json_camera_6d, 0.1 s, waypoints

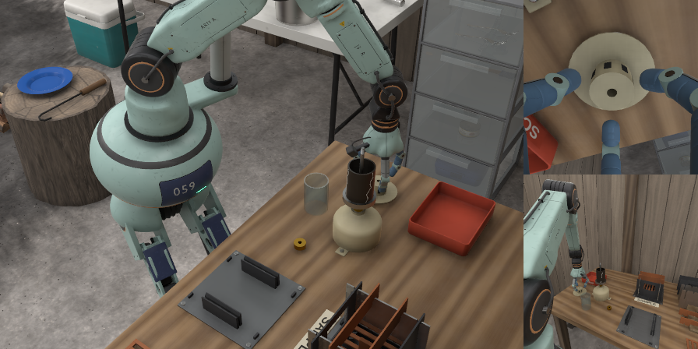R 284 5 1464, 5 77 63, 0 -63 77, 57, tips 0 -37 146, 31 18 147, -31 18 147. Base. Camera 989, -4 -78 -63
{"arm": {"position": [0.284, 0.005, 1.464], "rotation": [-0.999, 0.042, 0.029, -0.004, -0.633, 0.774], "gripper": 0.057, "thumb": [0.000, -0.037, 0.146], "index": [0.031, 0.018, 0.147], "middle": [-0.031, 0.018, 0.147]}, "base": [0.000, 0.000, 0.000]}

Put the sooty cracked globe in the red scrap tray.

{"arm": {"position": [0.278, -0.065, 1.407], "rotation": [-0.999, 0.040, 0.029, -0.003, -0.634, 0.773], "gripper": 0.077, "thumb": [0.000, -0.046, 0.147], "index": [0.040, 0.023, 0.146], "middle": [-0.041, 0.024, 0.146]}, "base": [0.000, 0.000, 0.000]}
